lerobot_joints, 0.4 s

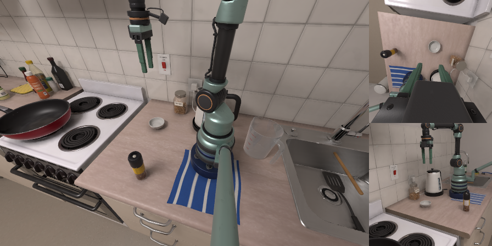R joints 20 -10 102 88 -22, 303 -113 332, 0 0 -100, 3 -100 0, 44. Camera 5 379 516, 22 -73 -64, -96 -29 0
{"j1.pos": 20.5, "j2.pos": -9.7, "j3.pos": 102.1, "j4.pos": 87.6, "j5.pos": -22.5, "grip.pos": 55}

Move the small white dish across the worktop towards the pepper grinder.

{"j1.pos": 19.5, "j2.pos": -7.6, "j3.pos": 116.2, "j4.pos": 71.5, "j5.pos": -32.1, "grip.pos": 37}
